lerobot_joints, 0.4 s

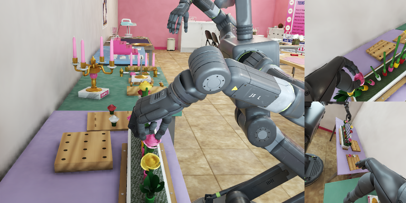R joints 37 110 14 110 145 -89 -27, 288 -329 397, 0 0 -100, 50 86 0, 96, tips 15 -12 123, 21 106 124, 4 106 125, -13 107 122, -28 104 102. L joints 137 97 -105 75 113 -80 -18, 402 597 221, 3 -34 -94, -100 6 -6, 18, tips 15 -30 125, 23 -62 126, 6 -63 126, -10 -40 66, -21 -39 59. Torso joints 181. Base. Camera 385 1259 501, 2 -96 -29, -100 -3 3
{"right_j1.pos": 37.4, "right_j2.pos": 110.2, "right_j3.pos": 14.4, "right_j4.pos": 109.6, "right_j5.pos": 145.2, "right_j6.pos": -88.9, "right_j7.pos": -27.1, "right_grip.pos": 100, "right_thumb_x.pos": 14.9, "right_thumb_y.pos": -12.0, "right_thumb_z.pos": 123.1, "right_index_x.pos": 21.1, "right_index_y.pos": 105.6, "right_index_z.pos": 124.2, "right_middle_x.pos": 4.0, "right_middle_y.pos": 106.3, "right_middle_z.pos": 125.3, "right_ring_x.pos": -12.5, "right_ring_y.pos": 106.7, "right_ring_z.pos": 121.6, "right_little_x.pos": -28.2, "right_little_y.pos": 104.4, "right_little_z.pos": 102.2, "left_j1.pos": 136.5, "left_j2.pos": 97.4, "left_j3.pos": -104.9, "left_j4.pos": 74.6, "left_j5.pos": 112.6, "left_j6.pos": -80.0, "left_j7.pos": -18.4, "left_grip.pos": 19, "left_thumb_x.pos": 14.5, "left_thumb_y.pos": -29.9, "left_thumb_z.pos": 124.5, "left_index_x.pos": 23.4, "left_index_y.pos": -62.4, "left_index_z.pos": 125.8, "left_middle_x.pos": 6.4, "left_middle_y.pos": -63.2, "left_middle_z.pos": 125.7, "left_ring_x.pos": -9.8, "left_ring_y.pos": -40.3, "left_ring_z.pos": 66.1, "left_little_x.pos": -21.3, "left_little_y.pos": -39.1, "left_little_z.pos": 59.5, "t1.pos": 180.8, "forward.pos": 0.0, "left.pos": 0.0, "turn_left.pos": 0.0}

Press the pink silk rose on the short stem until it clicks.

{"right_j1.pos": 37.5, "right_j2.pos": 110.2, "right_j3.pos": 14.4, "right_j4.pos": 109.6, "right_j5.pos": 145.2, "right_j6.pos": -89.0, "right_j7.pos": -27.1, "right_grip.pos": 100, "right_thumb_x.pos": 14.9, "right_thumb_y.pos": -12.0, "right_thumb_z.pos": 123.1, "right_index_x.pos": 21.1, "right_index_y.pos": 105.6, "right_index_z.pos": 124.3, "right_middle_x.pos": 3.9, "right_middle_y.pos": 106.3, "right_middle_z.pos": 125.3, "right_ring_x.pos": -12.6, "right_ring_y.pos": 106.7, "right_ring_z.pos": 121.6, "right_little_x.pos": -28.2, "right_little_y.pos": 104.3, "right_little_z.pos": 102.2, "left_j1.pos": 136.9, "left_j2.pos": 95.4, "left_j3.pos": -102.1, "left_j4.pos": 72.2, "left_j5.pos": 111.3, "left_j6.pos": -83.0, "left_j7.pos": -17.0, "left_grip.pos": 57, "left_thumb_x.pos": 14.7, "left_thumb_y.pos": -9.3, "left_thumb_z.pos": 124.5, "left_index_x.pos": 23.4, "left_index_y.pos": -81.6, "left_index_z.pos": 125.8, "left_middle_x.pos": 5.7, "left_middle_y.pos": -82.6, "left_middle_z.pos": 124.3, "left_ring_x.pos": -10.0, "left_ring_y.pos": -40.3, "left_ring_z.pos": 66.3, "left_little_x.pos": -20.9, "left_little_y.pos": -39.1, "left_little_z.pos": 59.6, "t1.pos": 180.6, "forward.pos": 0.0, "left.pos": 0.1, "turn_left.pos": 0.0}
